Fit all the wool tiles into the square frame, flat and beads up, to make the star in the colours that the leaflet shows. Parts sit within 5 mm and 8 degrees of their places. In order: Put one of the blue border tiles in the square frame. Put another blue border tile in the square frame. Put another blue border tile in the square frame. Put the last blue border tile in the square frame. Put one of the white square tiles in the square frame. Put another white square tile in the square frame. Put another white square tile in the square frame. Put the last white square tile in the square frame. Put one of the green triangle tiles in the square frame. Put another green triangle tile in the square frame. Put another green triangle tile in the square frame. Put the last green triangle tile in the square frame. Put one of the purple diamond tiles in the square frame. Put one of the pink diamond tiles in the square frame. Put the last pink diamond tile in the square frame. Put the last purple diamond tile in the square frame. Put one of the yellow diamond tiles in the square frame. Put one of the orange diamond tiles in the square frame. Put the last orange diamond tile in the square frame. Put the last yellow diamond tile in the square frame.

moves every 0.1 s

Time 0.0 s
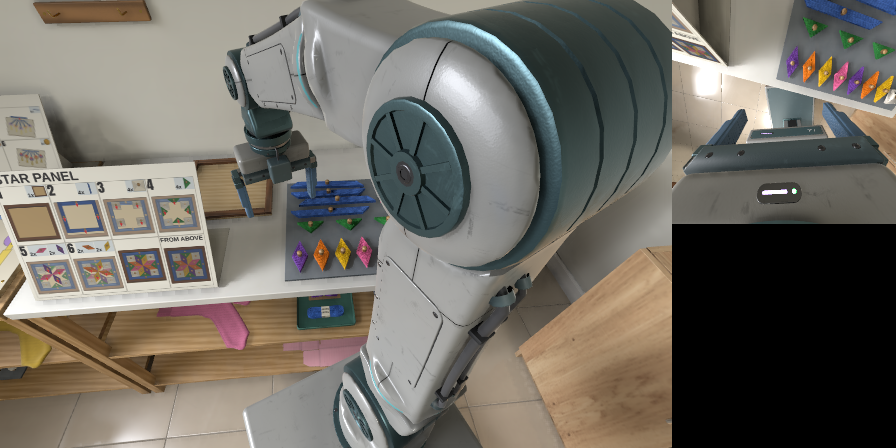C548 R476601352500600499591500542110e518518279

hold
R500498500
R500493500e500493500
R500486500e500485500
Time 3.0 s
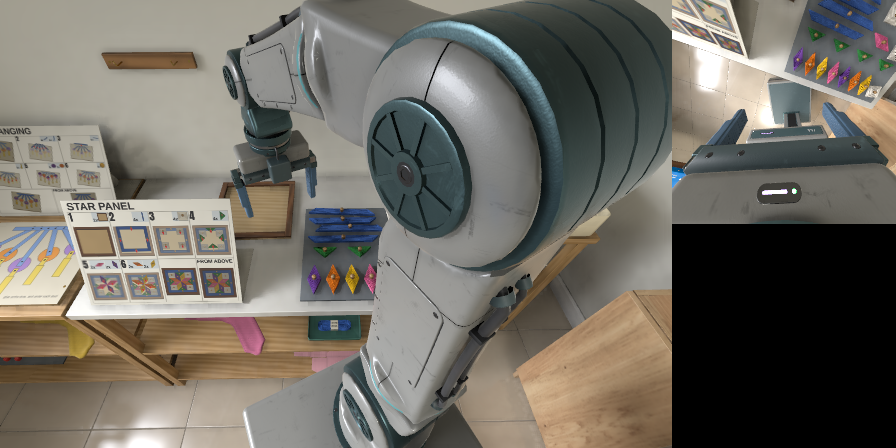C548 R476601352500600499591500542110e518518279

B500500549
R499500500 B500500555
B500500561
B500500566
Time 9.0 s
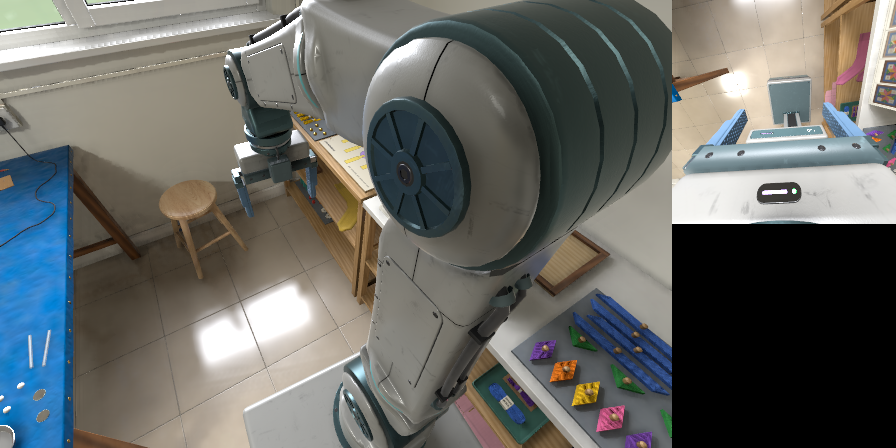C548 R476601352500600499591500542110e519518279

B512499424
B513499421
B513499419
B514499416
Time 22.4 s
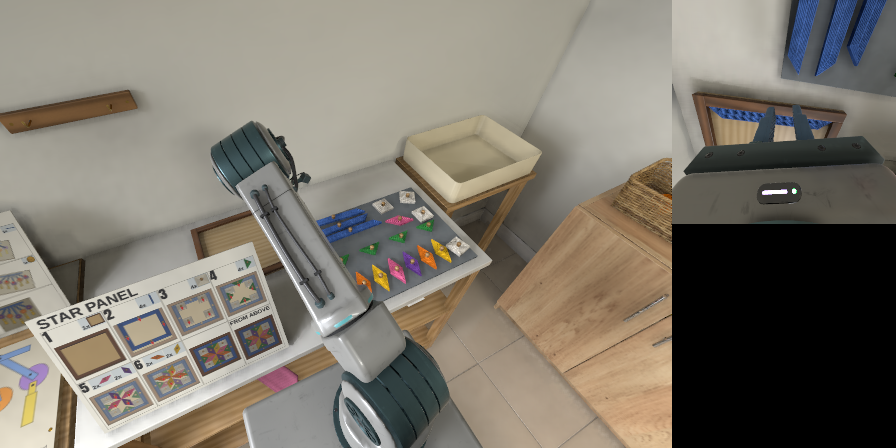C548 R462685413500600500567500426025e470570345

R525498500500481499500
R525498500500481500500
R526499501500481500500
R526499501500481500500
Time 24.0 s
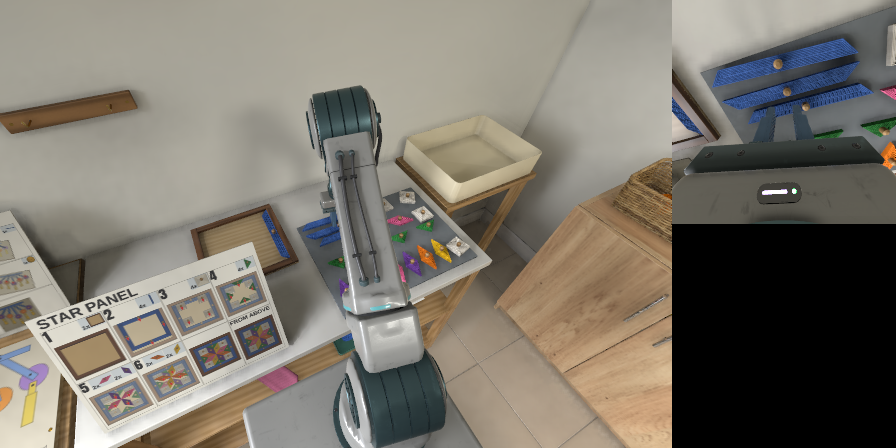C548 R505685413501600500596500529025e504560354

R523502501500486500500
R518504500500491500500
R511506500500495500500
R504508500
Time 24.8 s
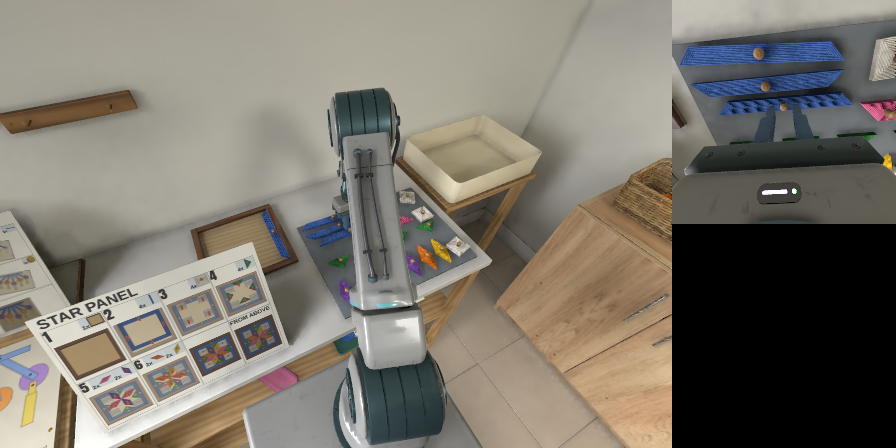C548 R513687413501600500590500543025e511562356

hold
hold
hold
R500506500
R500512500500501500500
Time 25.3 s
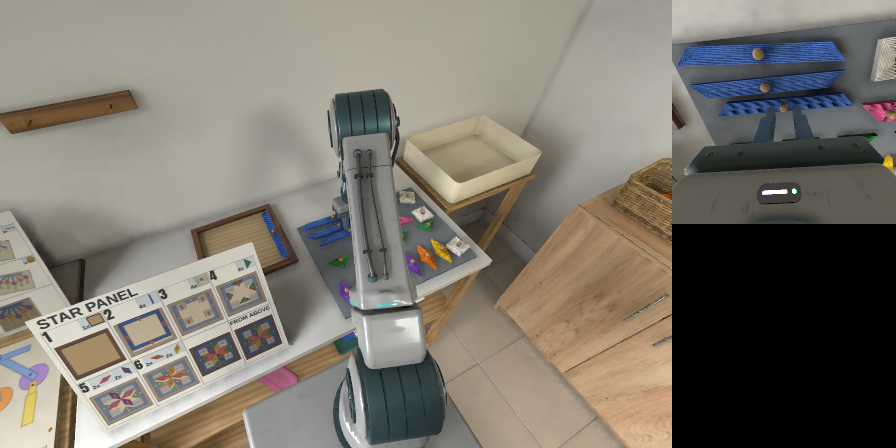C548 R513689413501600500590500543025e511562357

R500514500
R500511500
R500506500
R500502500
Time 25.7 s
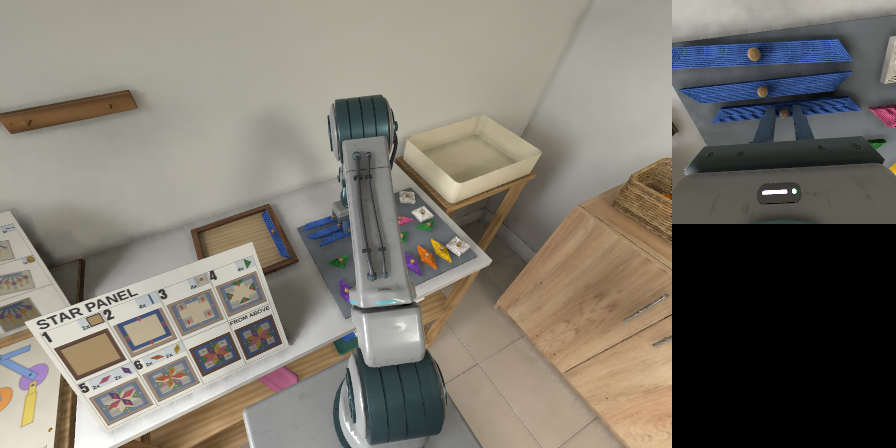C548 R513693413501600500591500542025e511566358

hold
hold
R500500500500500500476
hold
hold
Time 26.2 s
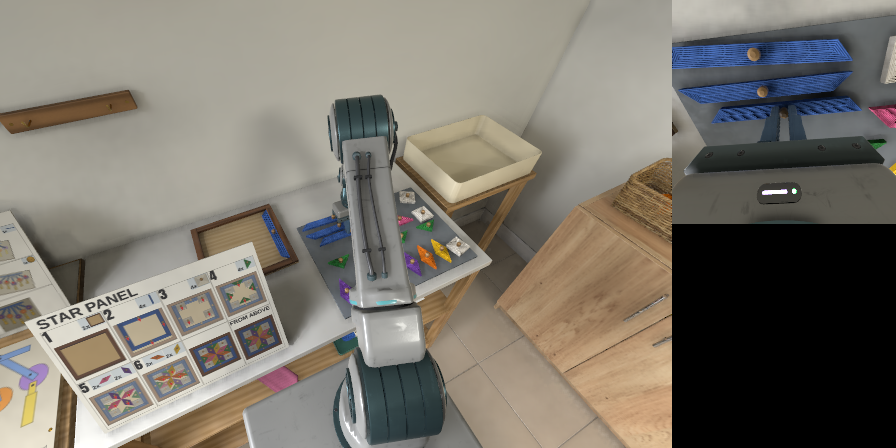C548 R513693413501600500591500542012e510566358

hold
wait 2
R500488500
R497477499
R483473492
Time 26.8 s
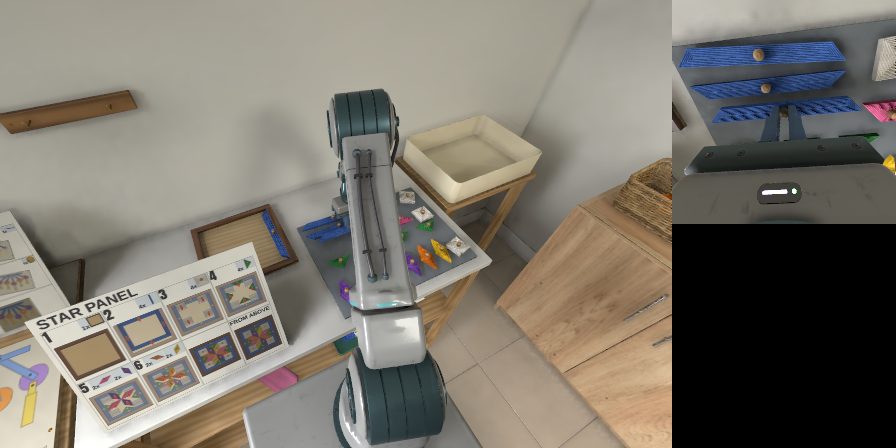C548 R512687413500600500591500542012e510562356

R468479484
R457486479500499500500
R453493477
R451497477
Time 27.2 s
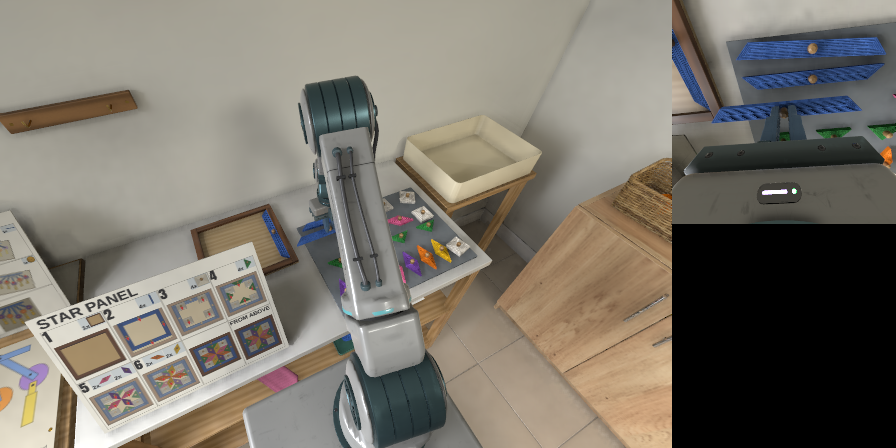C548 R494682404501600500590499543012e501555350

R451499477
R452500476499499500500e468497485
R452500476
R452500477
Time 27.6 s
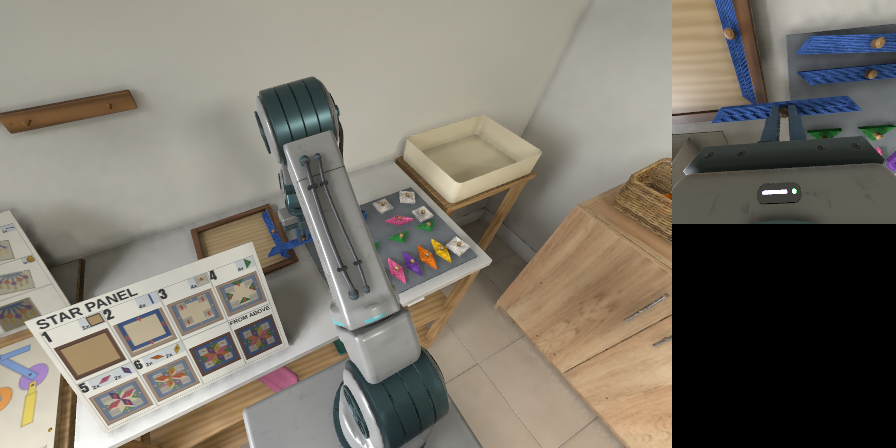C548 R474682394501600500590500544012e488553343

R451500477
R452500477
R452501477500499500500
R452502477
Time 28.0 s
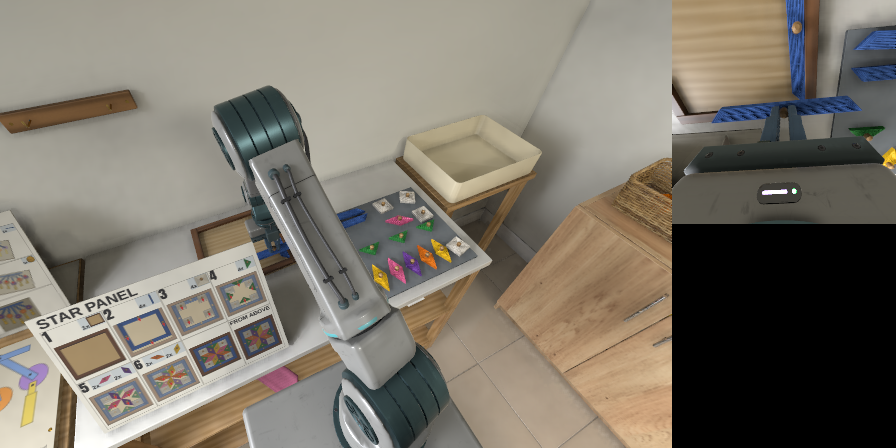C548 R453682385501600500590499544012e476553336

R453503477
R461504481
R472505486500500501500
R485507493
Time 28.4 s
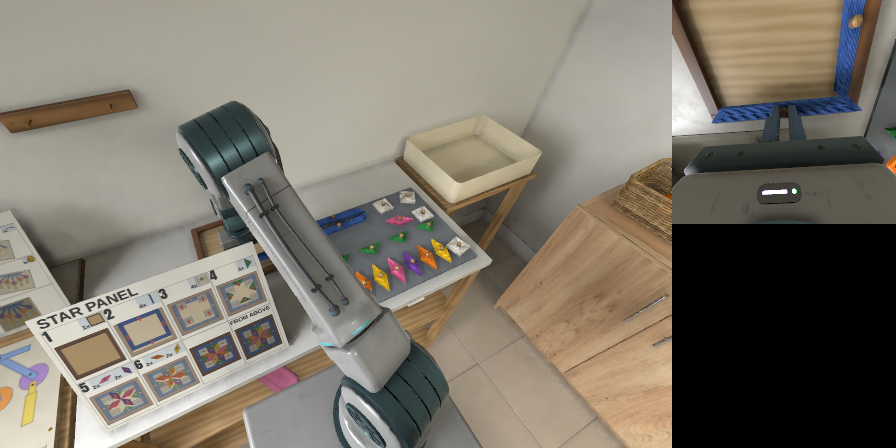C548 R439684378501600500590500545012e467556331

R495509497
R499506500
R500502500
hold
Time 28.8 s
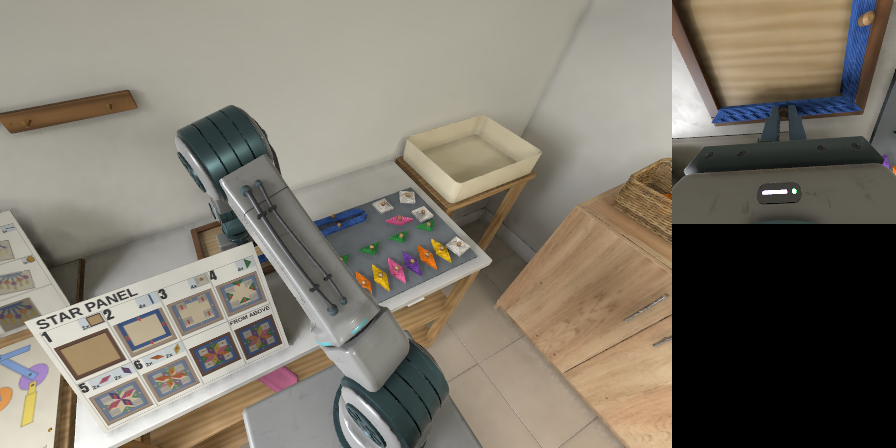C548 R438686377500600500590500544012e466558331

hold
hold
R502506499
R503512498
R502514498
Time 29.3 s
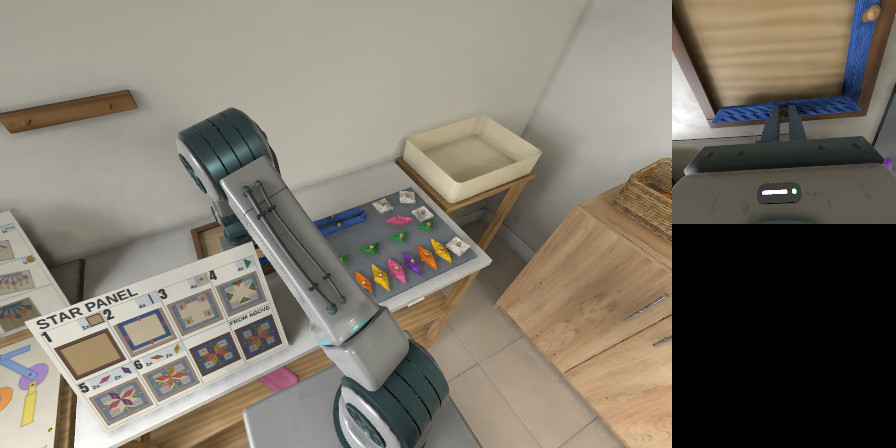C548 R439689377500600500590500545012e465559332

R501512499
R501509499
R501506499
R501504499
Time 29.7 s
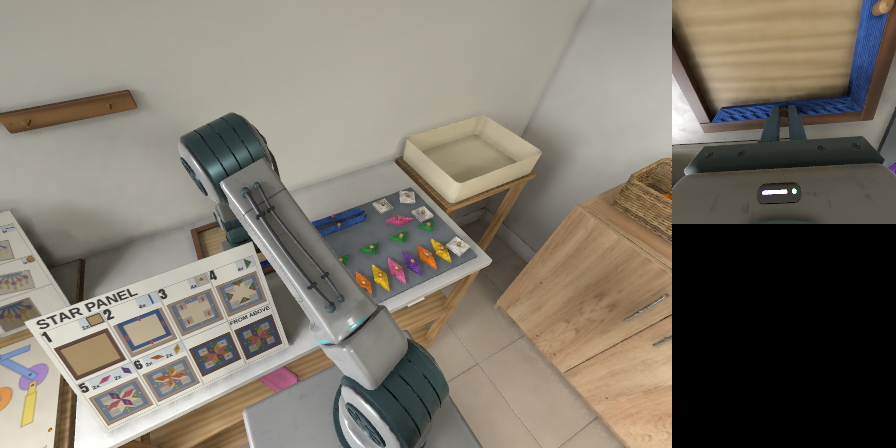C548 R439693376500600500590500545012e464561334

R501503499
hold
hold
hold
R501501500500500499513
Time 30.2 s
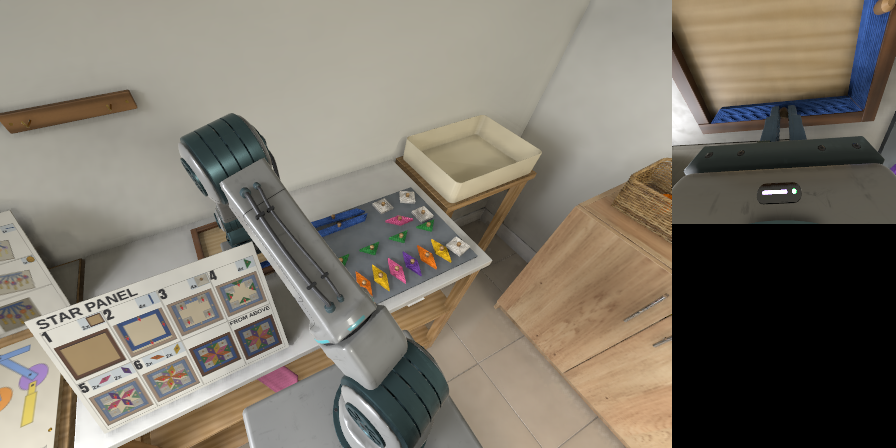C548 R439693376500600500590500545012e464562334

hold
R500500500
hold
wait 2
R500492500
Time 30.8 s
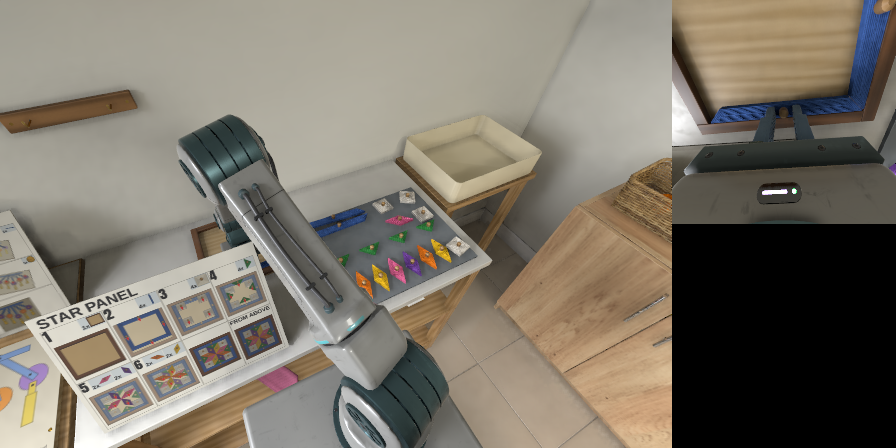C548 R439694376501600500590499545025e464562334

R503484501
R515479509
R528481519501500501500
R540486527502500502500
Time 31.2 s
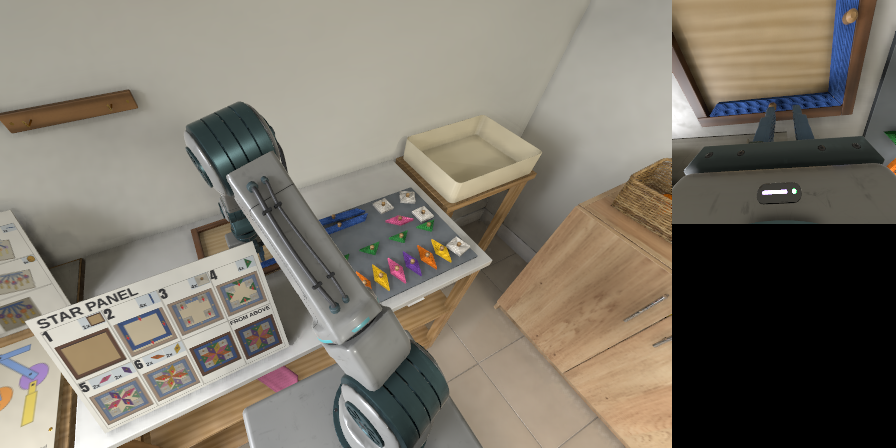C548 R445686380501600501590499545025e469556334

R546492530503500501500
R549497532503500501500
R549499533503500501500
R549499533503501501500
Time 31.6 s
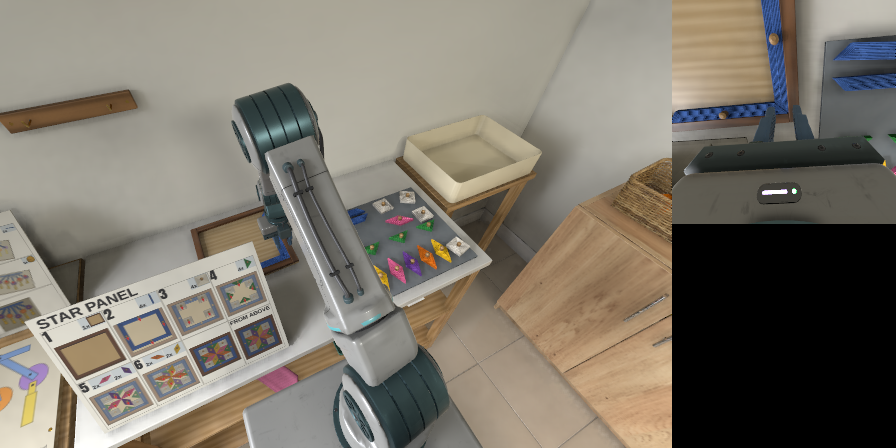C548 R465684393498600505589499545025e483554341

R548499532503501502500
R548500532503500502500
R550500533503500501500
R549501532503501501500
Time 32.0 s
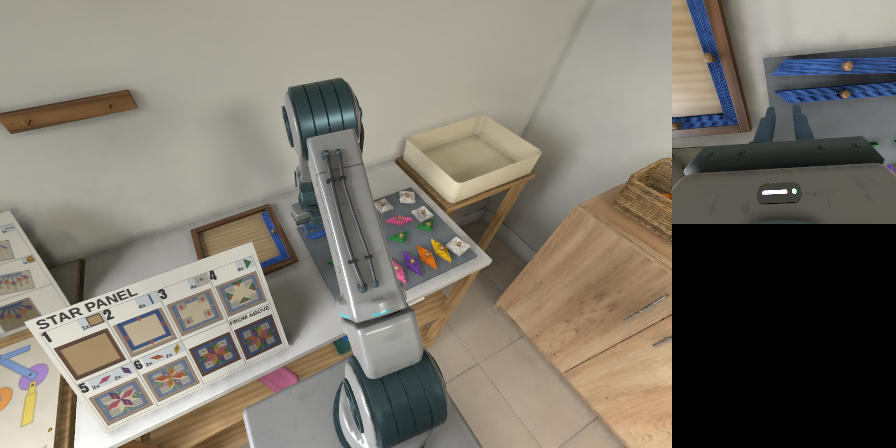C548 R485684407496600509590500544025e497556349

R547501531503501501500
R540503526502500501500
R529504519502500501500
R516507511
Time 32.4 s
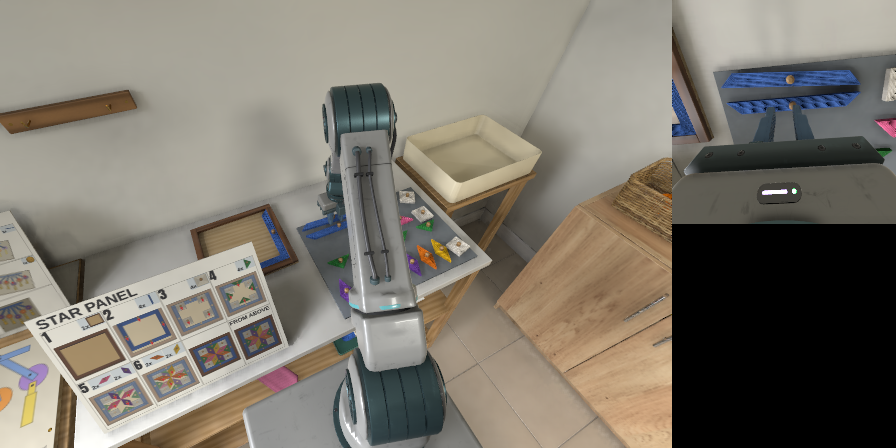C548 R502685417494599512590500544025e510559354

R506508505
R501505501
hold
hold
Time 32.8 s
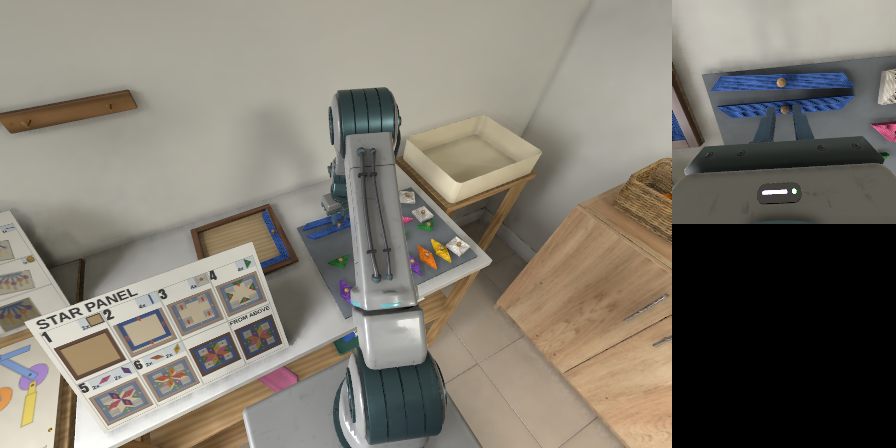C548 R504687419494599512590500543025e511561356

hold
hold
R500506499
R501512499
R501514499
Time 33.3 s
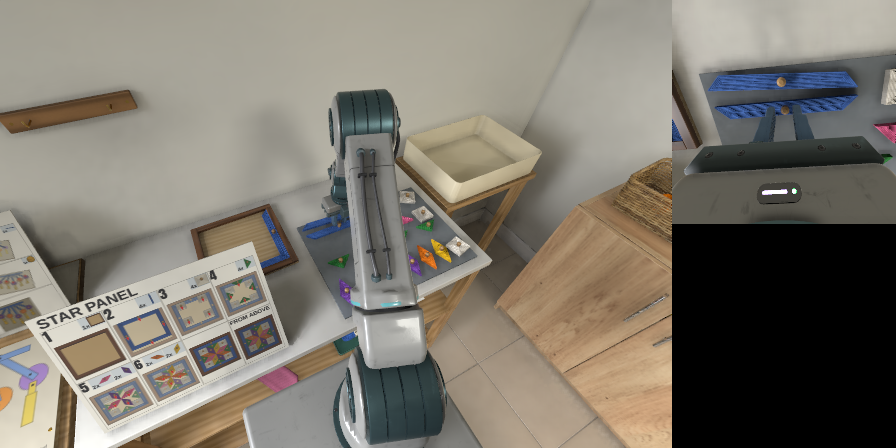C548 R504690419495599512590500543025e511563357

R500510500
R500505500
R500502500
hold
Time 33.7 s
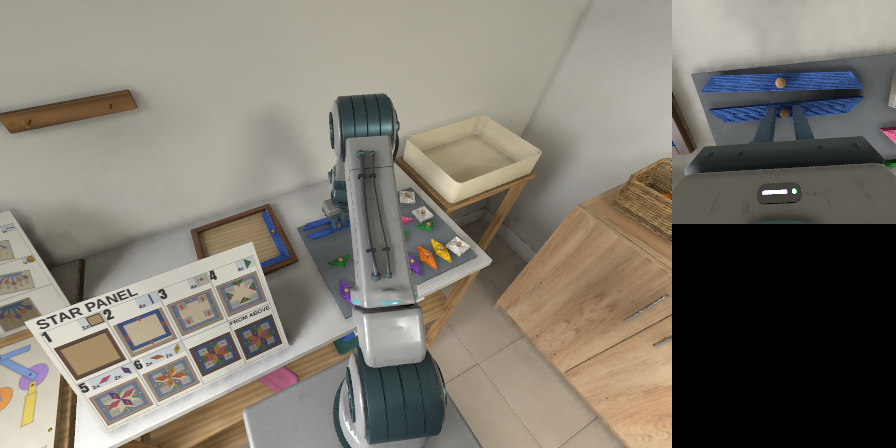C548 R504693418495599512590500543025e511564358

hold
R500500500500500500476
hold
hold
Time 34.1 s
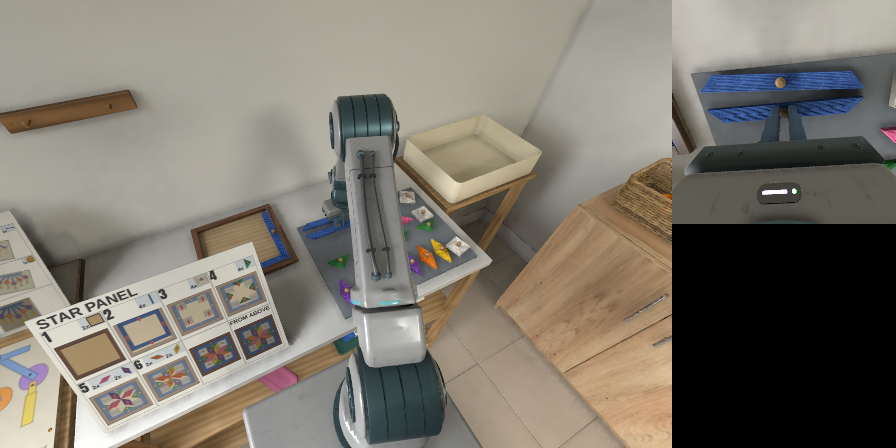C548 R504693418495599512590500543012e511565358

hold
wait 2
R500493500
R498485500
R488478500
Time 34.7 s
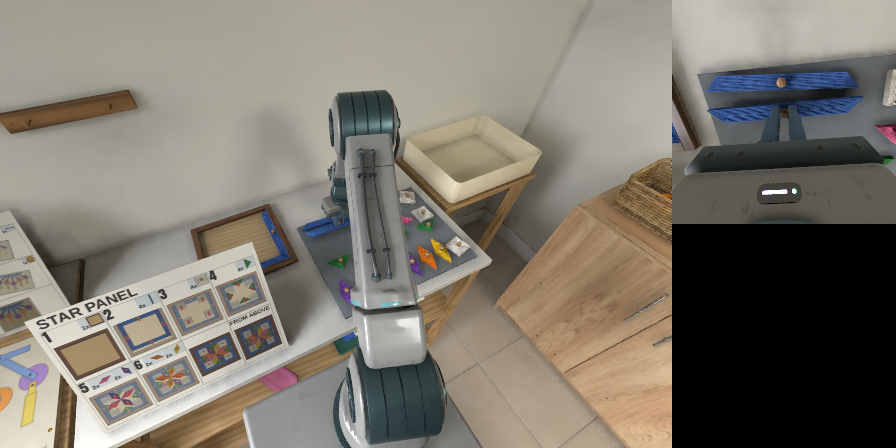C548 R503689419494599513590500543012e511563357

R476477500e480488489
R462482501
R453489502
R449495502
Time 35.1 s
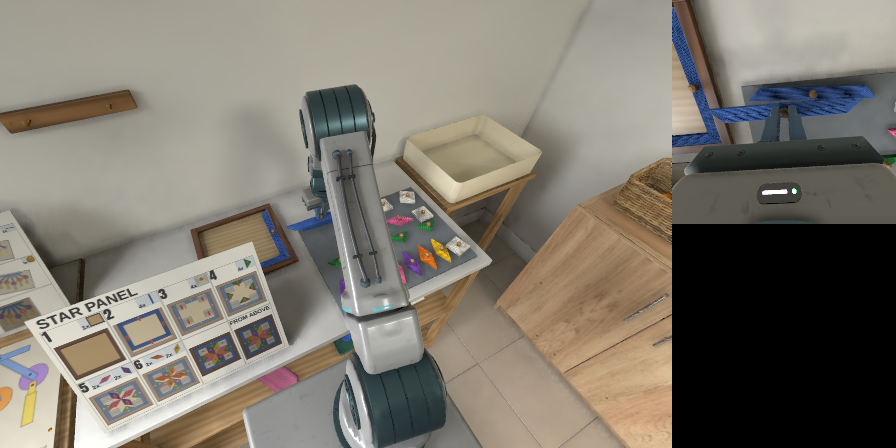C548 R487682419495599512590499543012e501559353

R449498502500499500500
R448499502
R449500502
R448500502
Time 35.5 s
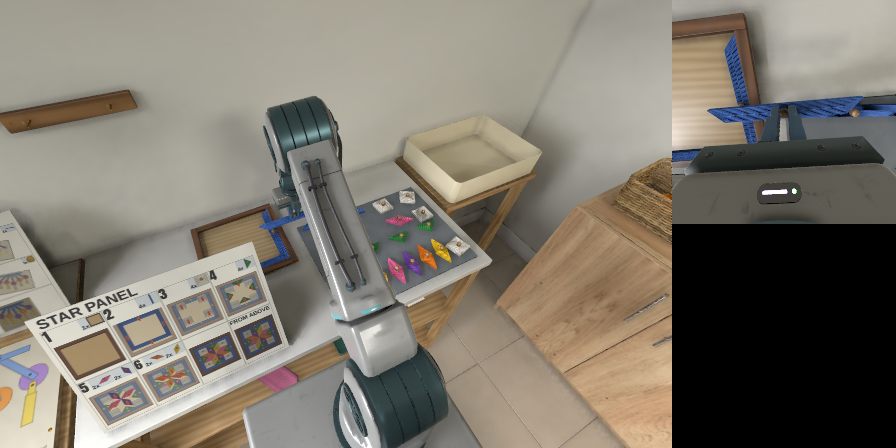C548 R465682420495599512590499544012e488563351

R448500502
R448500501
R449500502500499500500
R449500502
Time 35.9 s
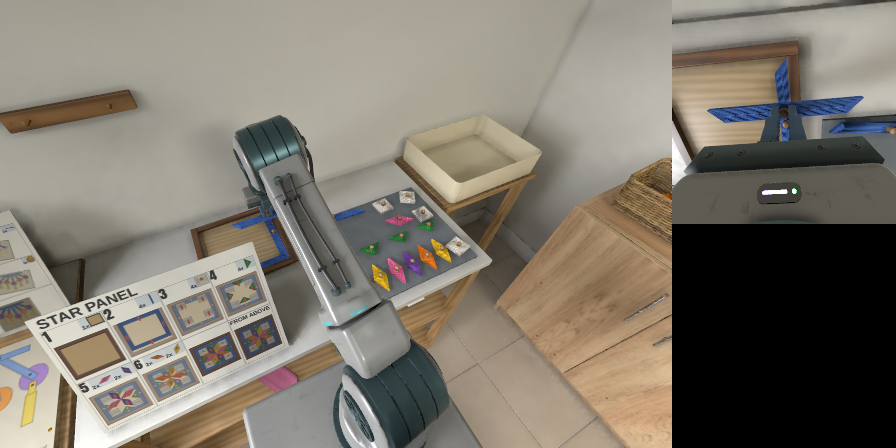C548 R443682421495599512589499545012e475570349

R449501502
R448501502500500501500
R450502502
R459504502
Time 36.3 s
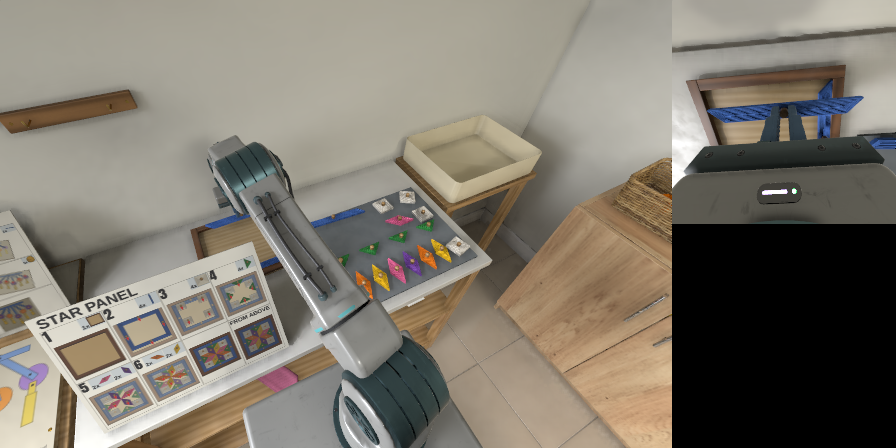C548 R422682422494599512589499545012e465582348

R470506501
R484508501
R494509501
R500506501
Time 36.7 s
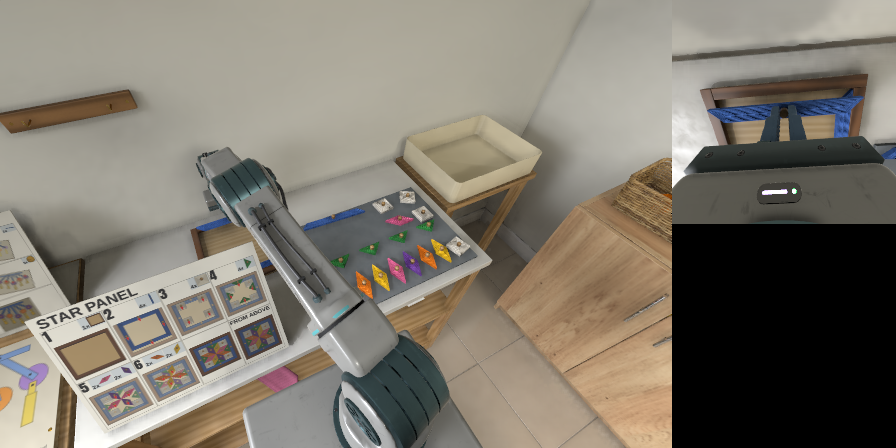C548 R415686422494599512589499545012e462590348

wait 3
R500500500
hold
hold
R498502501
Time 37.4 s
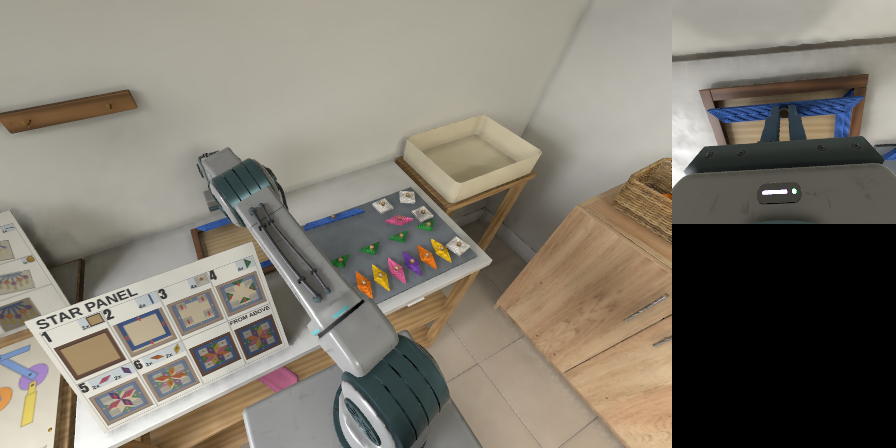C548 R416686422494599512589500545012e462590348

R496504503500499499500
R497508503
R498511503
R500511502
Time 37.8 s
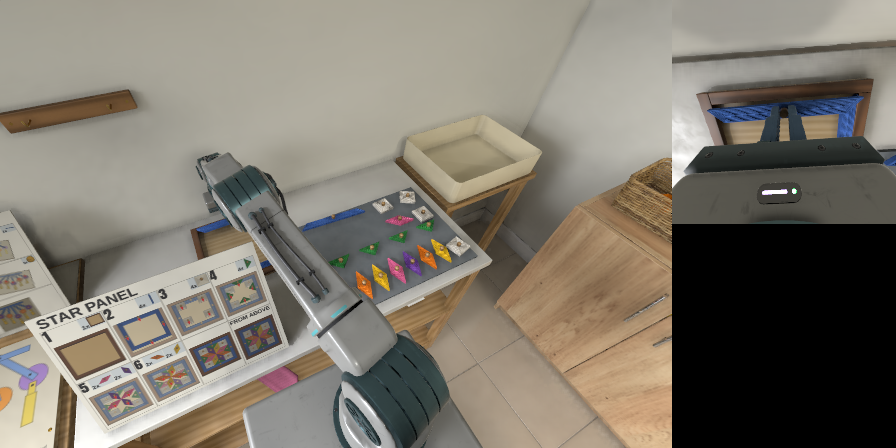C548 R414689424495599512589499546012e461595349

R500510501
R500507501
R500505501
R500504501
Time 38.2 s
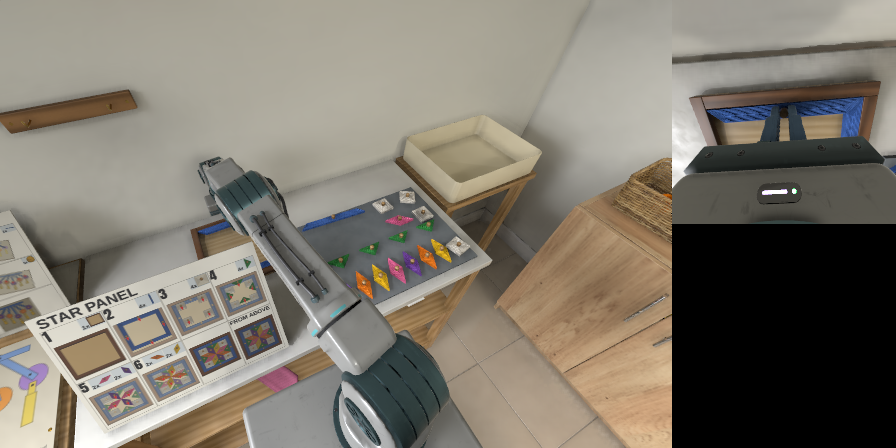C548 R414692424495599512589499546012e461598350

R500504500
hold
R500501500
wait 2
R500501500500500500513
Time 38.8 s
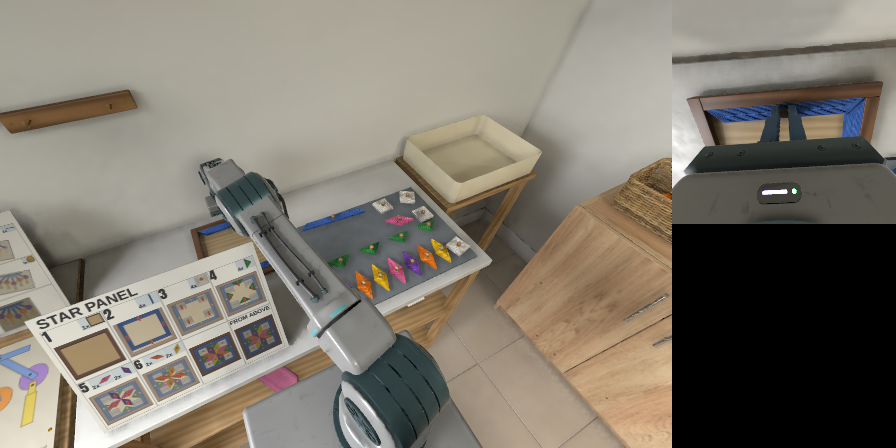C548 R414693424495599512589499546012e461599350

hold
hold
hold
hold
hold
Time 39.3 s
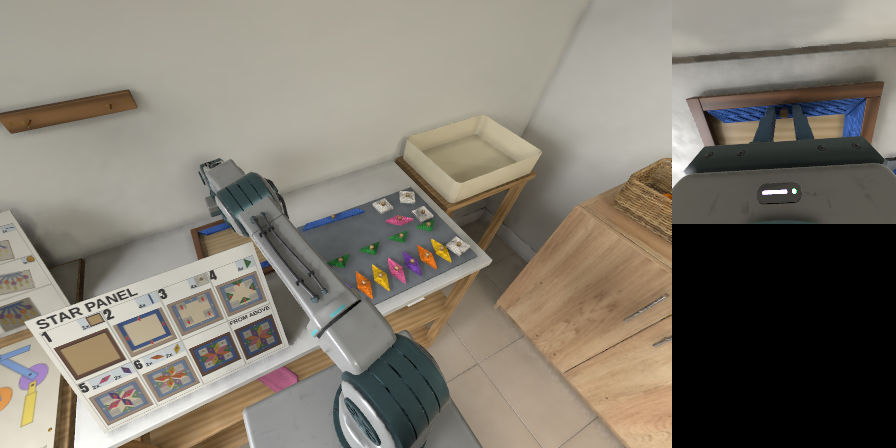C548 R414694424495599512589499546025e461599350

R500492500
R503484500
R516479501
R532481501499501500500
